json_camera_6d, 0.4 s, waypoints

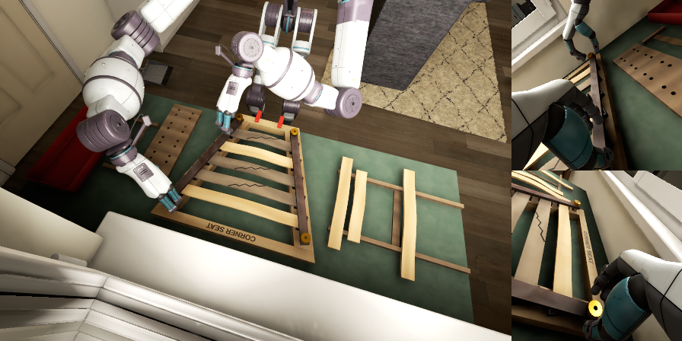R -270 76 751, -4 49 87, 69 64 -33, 46, tips 22 25 153, 33 91 155, 9 91 155. L -91 -178 893, -3 48 88, 34 -82 46, 45, tips 27 -26 153, 34 -90 154, 9 -91 154. Base. Camera 789, 3 -48 -88
{"right": {"position": [-0.270, 0.076, 0.751], "rotation": [0.719, -0.593, 0.362, 0.694, 0.641, -0.328], "gripper": 0.046, "thumb": [0.022, 0.025, 0.153], "index": [0.033, 0.091, 0.155], "middle": [0.009, 0.091, 0.155]}, "left": {"position": [-0.091, -0.178, 0.893], "rotation": [-0.939, -0.312, 0.143, 0.342, -0.822, 0.456], "gripper": 0.045, "thumb": [0.027, -0.026, 0.153], "index": [0.034, -0.090, 0.154], "middle": [0.009, -0.091, 0.154]}, "base": [0.000, 0.000, 0.000]}

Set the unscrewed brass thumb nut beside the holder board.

{"right": {"position": [-0.270, 0.076, 0.751], "rotation": [0.719, -0.593, 0.362, 0.694, 0.641, -0.327], "gripper": 0.046, "thumb": [0.022, 0.025, 0.153], "index": [0.033, 0.091, 0.155], "middle": [0.009, 0.091, 0.154]}, "left": {"position": [-0.065, -0.201, 0.906], "rotation": [-0.938, -0.314, 0.143, 0.344, -0.819, 0.459], "gripper": 0.042, "thumb": [0.020, -0.028, 0.153], "index": [0.034, -0.090, 0.154], "middle": [0.009, -0.092, 0.154]}, "base": [0.000, 0.000, 0.000]}
